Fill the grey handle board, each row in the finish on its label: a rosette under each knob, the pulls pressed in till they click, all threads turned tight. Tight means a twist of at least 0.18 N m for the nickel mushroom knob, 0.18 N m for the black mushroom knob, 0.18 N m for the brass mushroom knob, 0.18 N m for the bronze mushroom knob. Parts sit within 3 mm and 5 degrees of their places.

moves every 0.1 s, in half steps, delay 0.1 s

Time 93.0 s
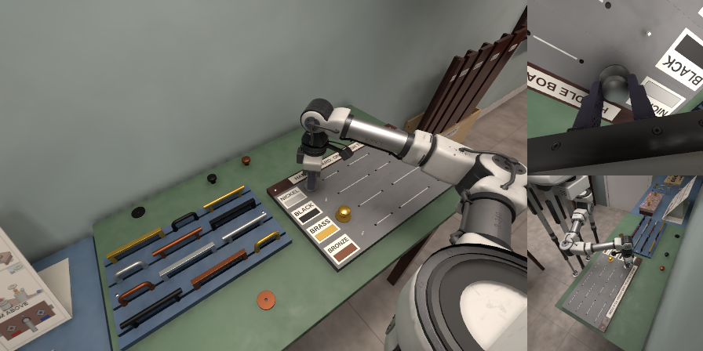C545 R525644381500600500475500403030e600595332

hold
hold
hold
hold
R500490500
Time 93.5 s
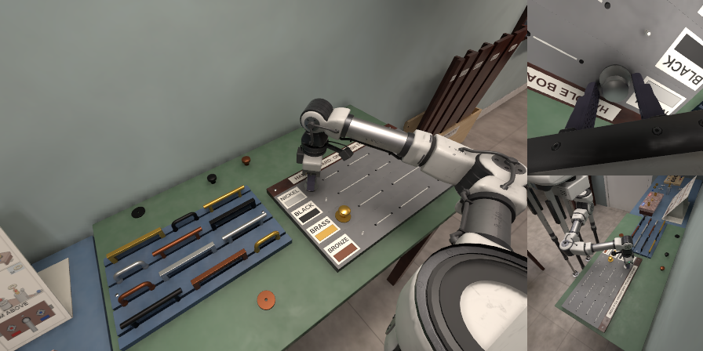C545 R525644381501600500474500403042e600595332

R500478500
R500464500
R500456500
R500460500e500464504
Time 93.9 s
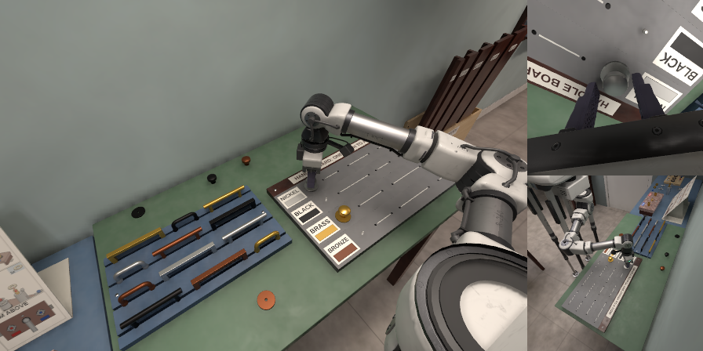C545 R525639381500600500474500403042e600593332

R498468499e504452502
R500482500e502466501
hold
hold
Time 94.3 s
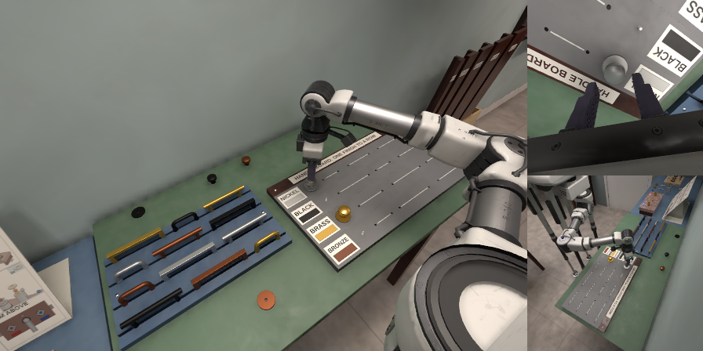C545 R525632381501600500474500403042e600585333

hold
hold
B499503500
B499508500
B500514500
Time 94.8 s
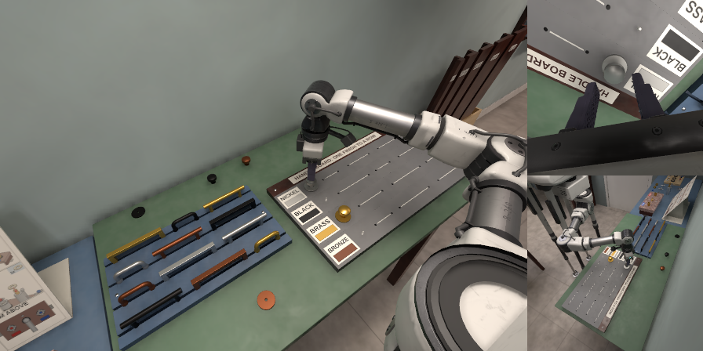C545 R525632381500600500474500403042e600585332

B500519501
B500524501
B500529501
B500533501
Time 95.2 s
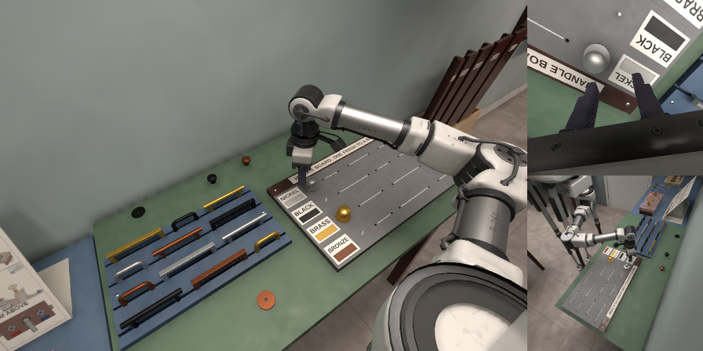C545 R517632376500600500474500403042e593585328

B500536501
B500539501
B500541501
B500542501
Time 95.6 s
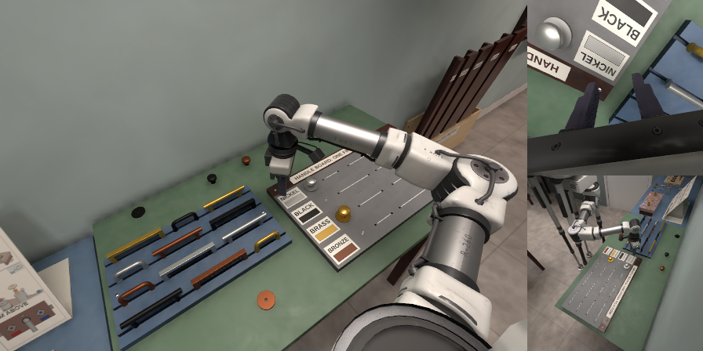C545 R502632368500600500475500403042e580585320

B500542501
B499541501
B499540501
B500538501
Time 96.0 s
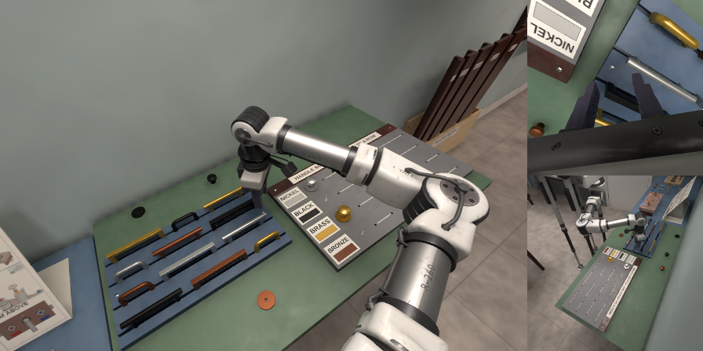C545 R486632358501600500475500403042e564585311

B500536501
B500533501
B500529501
B500524501
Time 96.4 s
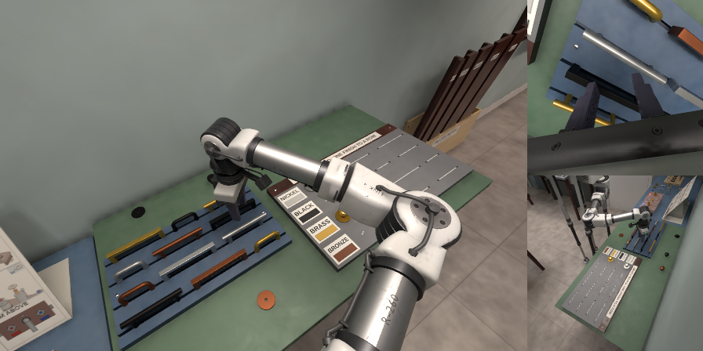C545 R472632350501600500475500403042e550585303

B500519501
B500513501
B500508500
hold
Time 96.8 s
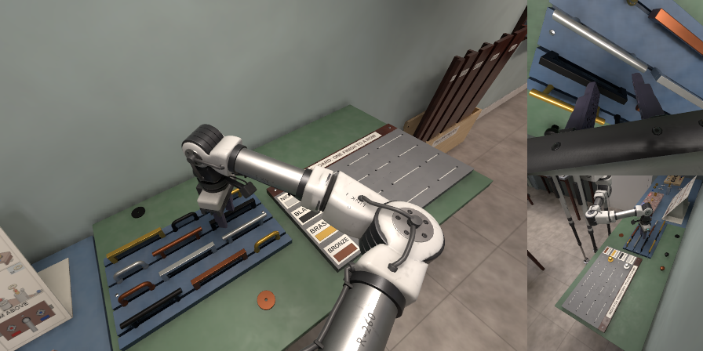C545 R465632346501600500476500403042e542585298

hold
R484500505
R465500511500498500512
R441500518500494500500
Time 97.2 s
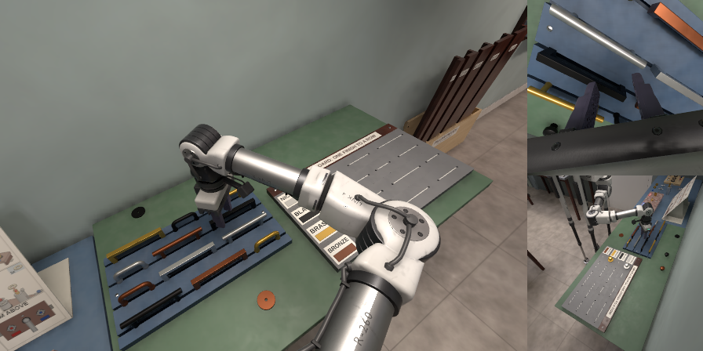C545 R463632347500600500476500403042e540585299

R421500526500488500500
R408500528500480500500
R403500530500474500500
R400500531502472501500
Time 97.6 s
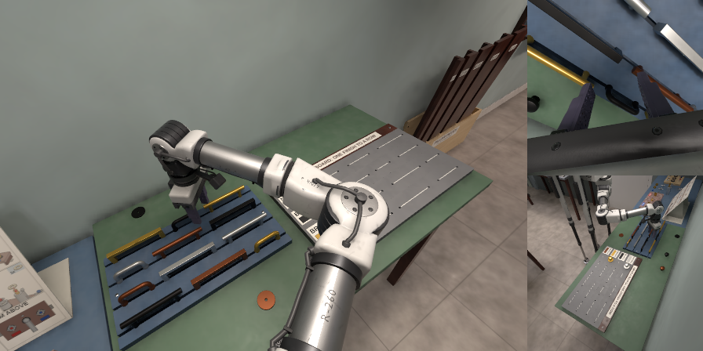C545 R446632353501600500487500401054e527584308

R400500531502472501500
R401500529502470501500
R400500531502470501500
R402500532502472501500
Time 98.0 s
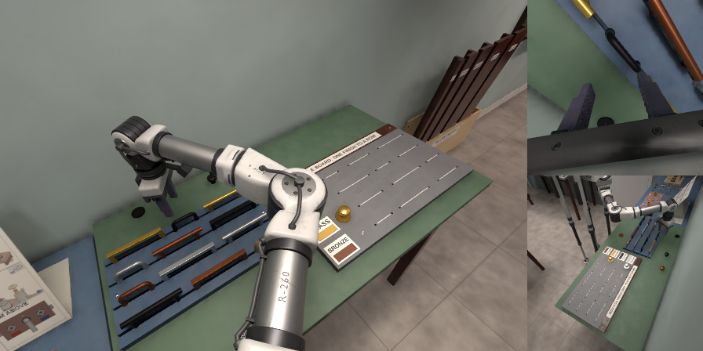C545 R424632360501600500509500400054e506582316

R402502532500472500500
R402508532500472500500
R404516531502472501500
R419534525502470501500
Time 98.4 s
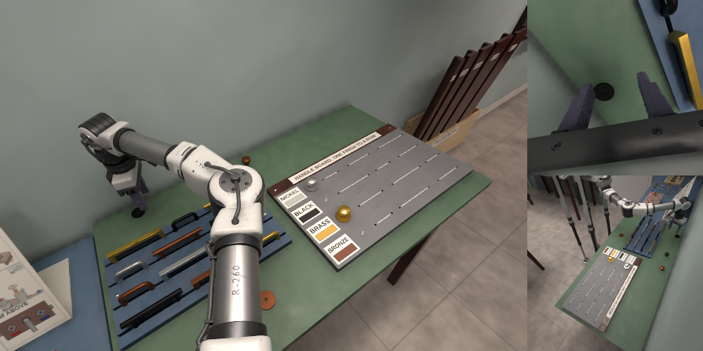C545 R403633367501600500530499405054e482581319

R438550519502472501500
R466552514502478501500
R487540507502484501500
R498522504
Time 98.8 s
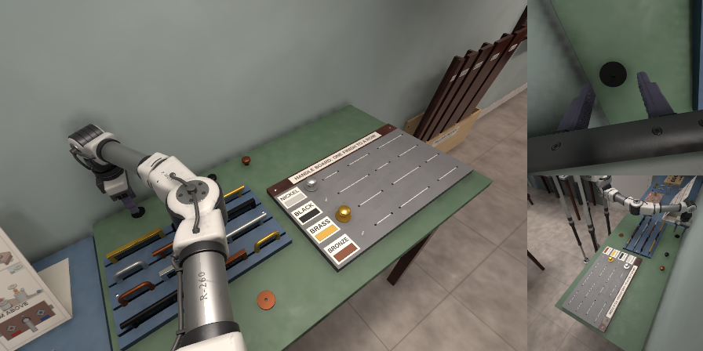C545 R392642370501600500547500412054e465584317

R502508501502498501500
hold
hold
hold
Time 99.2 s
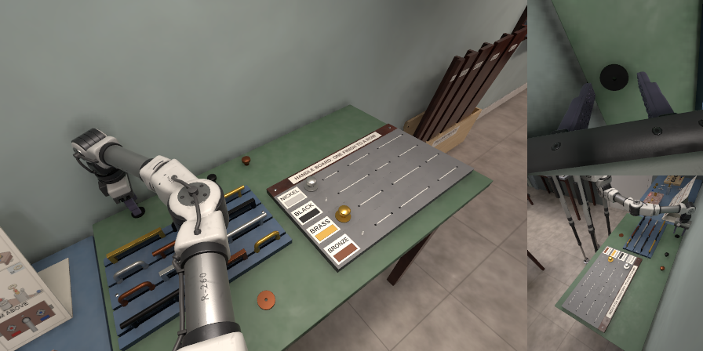C545 R392644371501600501549501413054e465585317

hold
R498498499
R496498500
R497500501
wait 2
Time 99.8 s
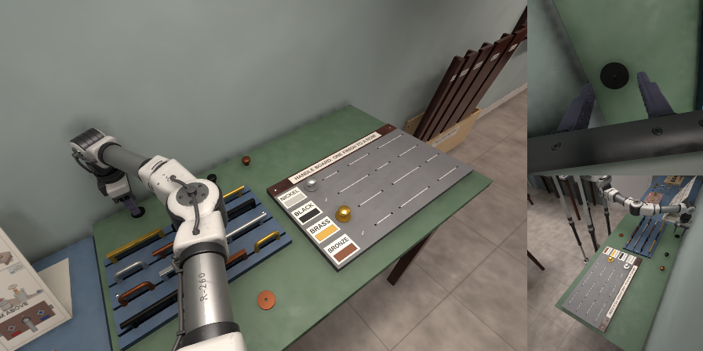C545 R391644371501600501549501413054e464585317

hold
R496510498
R494522499
R496530500
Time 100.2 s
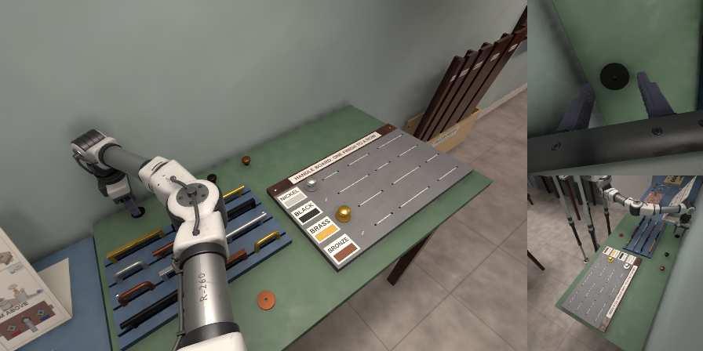C545 R391646370500600501549501413054e464586317

R498532499
R498526499
R498518499
R500508500
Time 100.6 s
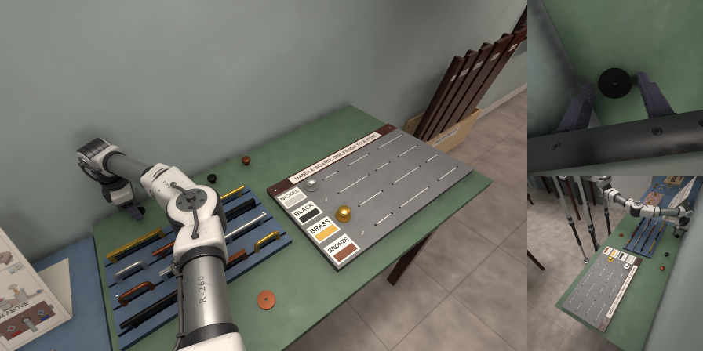C545 R390652370501600501549501413054e463589316

hold
R500500500500500500460
R500500500500500500460
R500500500500500500460
hold
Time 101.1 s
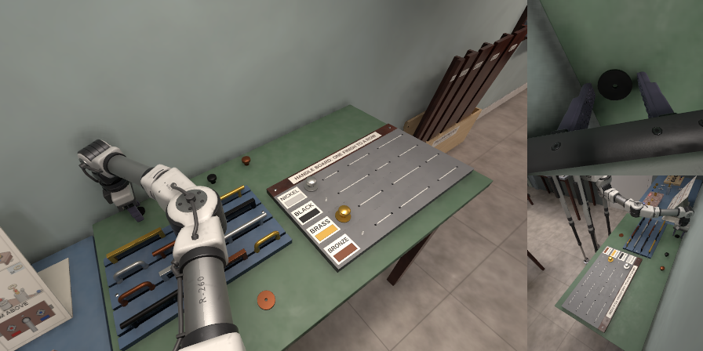C545 R390652370501600501549501413054e463589316

R500500500500500500460
R500500500500500500490
R500500500500500500490
R500500500500500500490
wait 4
R500488500
R500476500
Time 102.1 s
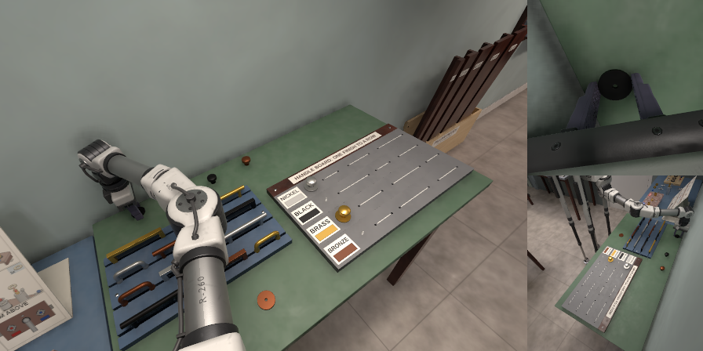C545 R390652370501600501549501413041e463589316

R500464500
R500454500
R500440500
R500432500
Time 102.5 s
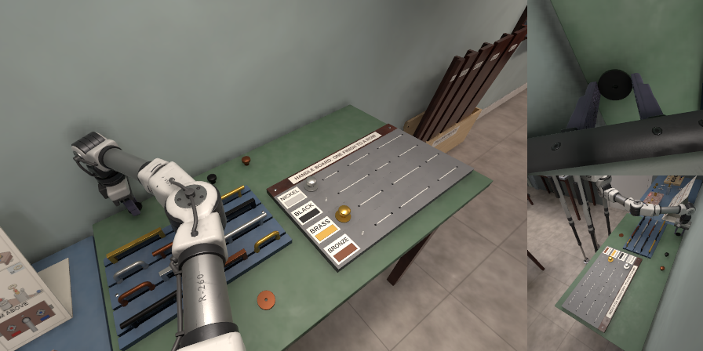C545 R390645370500600501549501413041e463586316

R500442500
R500462500
R500482500
hold
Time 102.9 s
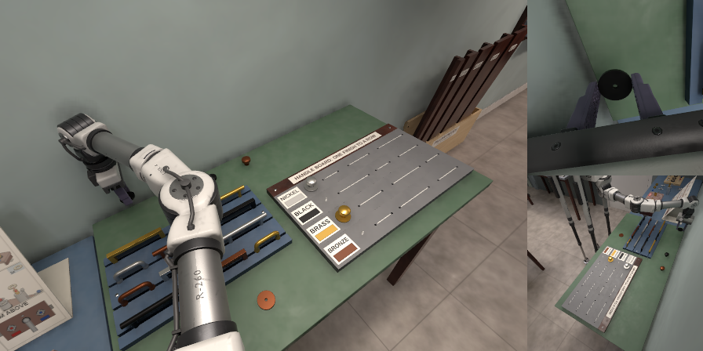C545 R390633370500600501549501413041e463580316

hold
hold
hold
B500496500
B499490500
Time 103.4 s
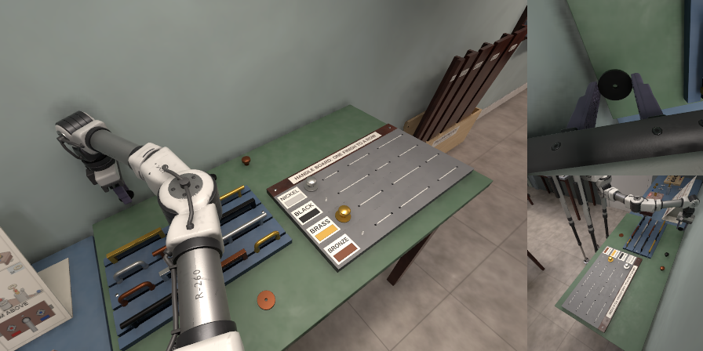C545 R390632370501600501549501413041e463579316

B498485500
B498480500
B498475500
B498471500
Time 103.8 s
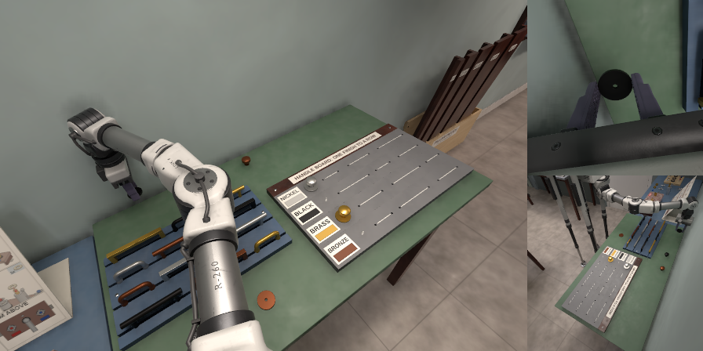C545 R397632374501600501549501413041e469579319

B497468500
B497465500
B497462500
B497460500
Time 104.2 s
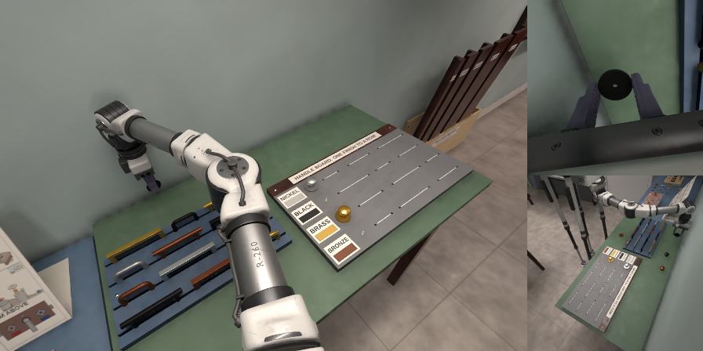C545 R410632380501600501549501413041e481579325

B496458500
B496457500
B496457500
B496458500
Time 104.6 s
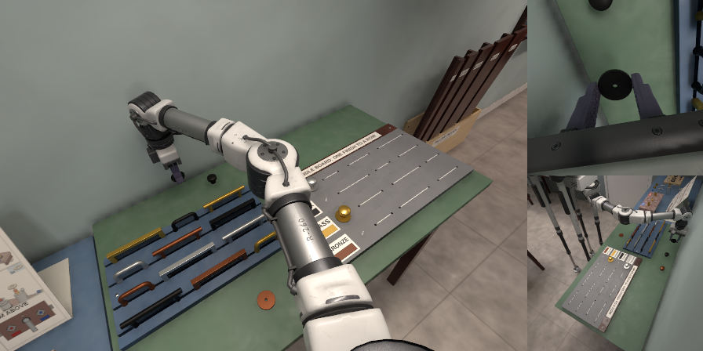C545 R427632388500600501549501413041e497579333

B497459500
B497461500
B497463501
B497466501
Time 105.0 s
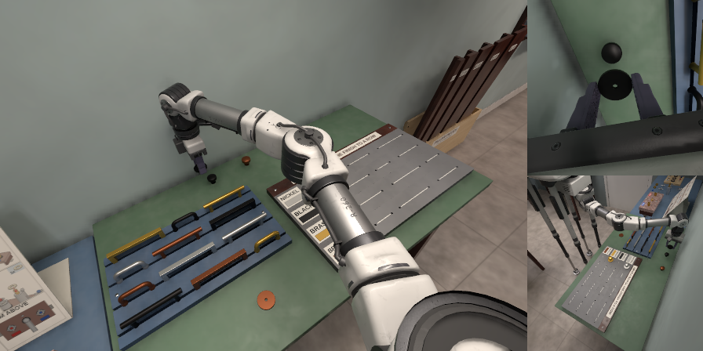C545 R442632396500600501549501413041e513579341

B497469500
B497473499
B498477500
B499482500
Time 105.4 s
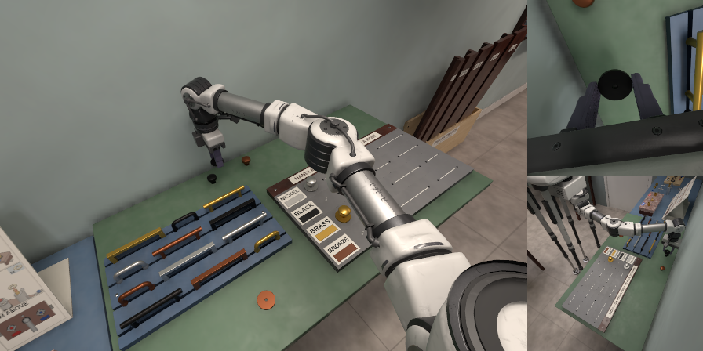C545 R454632402500600501549501413041e526579347

B499487500
B499492500
hold
hold
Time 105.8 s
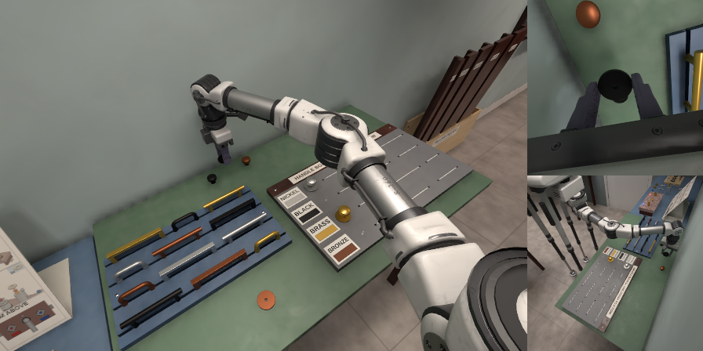C545 R459632404500600501549501413041e531579350

hold
R515500492
R538498484500498500500
R562498472500492500500
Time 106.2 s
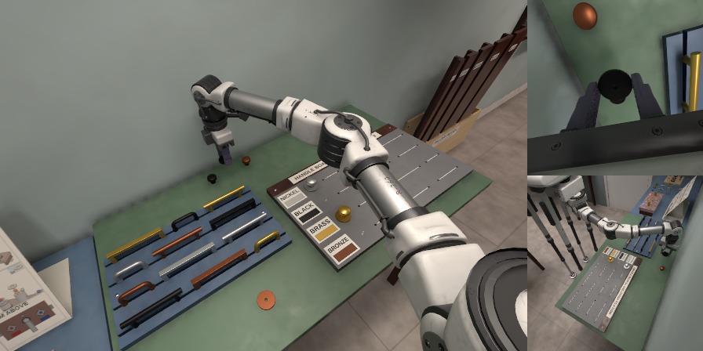C545 R460633403501600501549501413041e533579351

R580498461500482500500
R593498456500470500500
R599498455498462499500
R599498453498458499500
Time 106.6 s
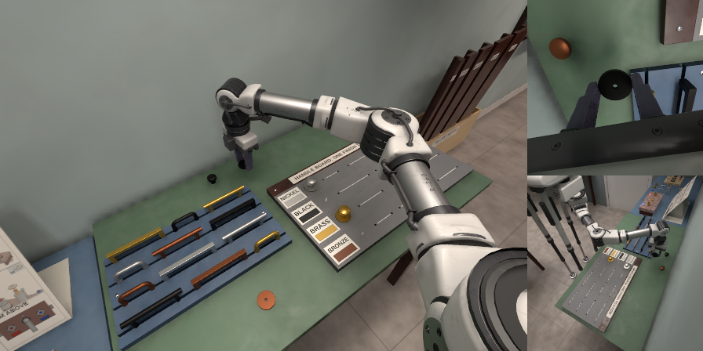C545 R478632394500600502563502422041e555580352

R598498452498456499500
R598500452498456499500
R598500452498458499500
R599500455498458499500
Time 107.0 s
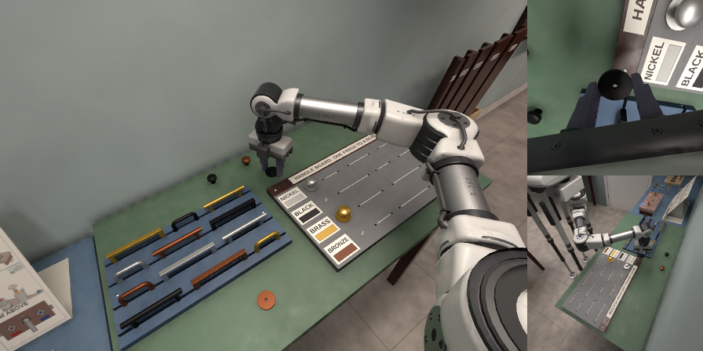C545 R499633384500600501584501446041e579581348

R599500455499456497500
R599502453499456497500e591510451
R597508454498458499500
R588522458498458499500
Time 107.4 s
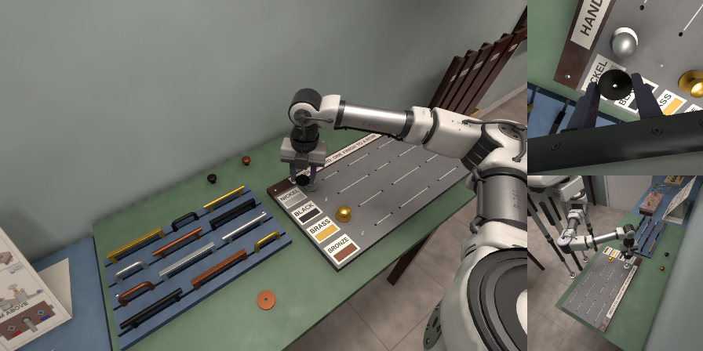C545 R520633373501600501597499475041e600582339

R575534465498458499500
R545538479498466499500
R518536491498476499500
R503522499500486500500
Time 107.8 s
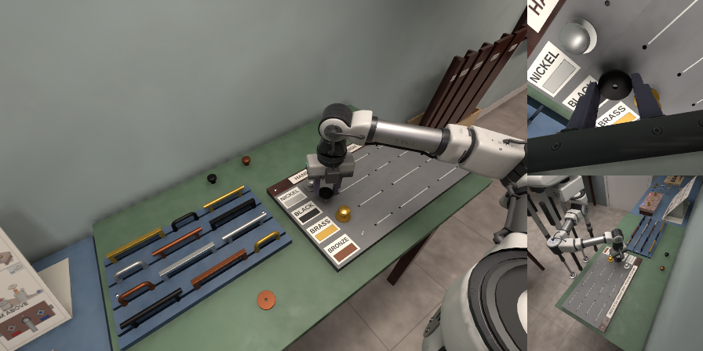C545 R533640367501600500600499502040e614586328

R500508500500496500500
hold
hold
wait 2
R502498501
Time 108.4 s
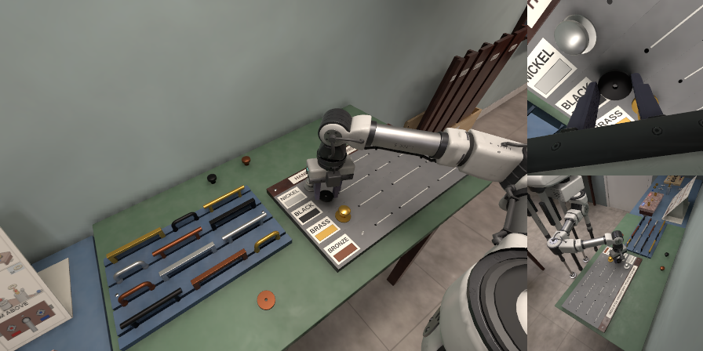C545 R533642367501600500600499506041e614587327

hold
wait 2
R501502503
R503506504
R504508505
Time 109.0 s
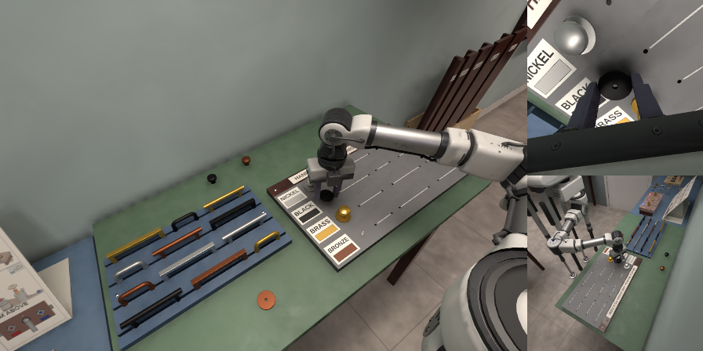C545 R533642367501600500600499506041e614587327

R504510505
R502510501
R500510500
R500510500
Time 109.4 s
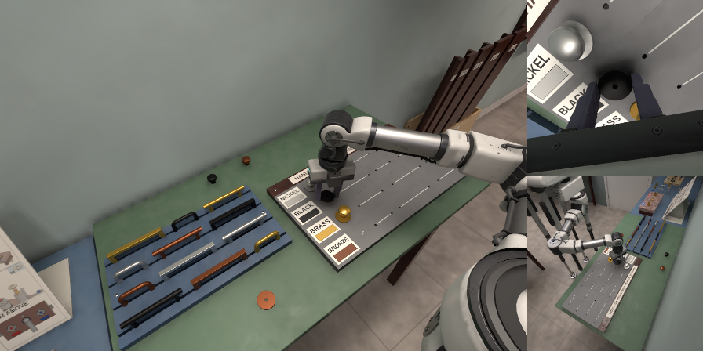C545 R534644368501600500600499506040e614588327

R500512500
R500500500
hold
hold
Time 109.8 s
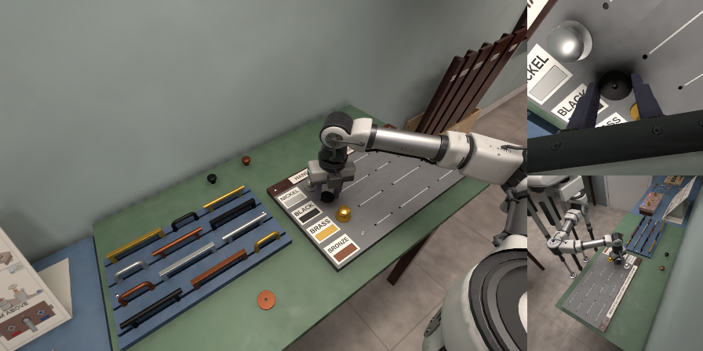C545 R534644367501600500600499506041e615588327

hold
hold
hold
R500490500
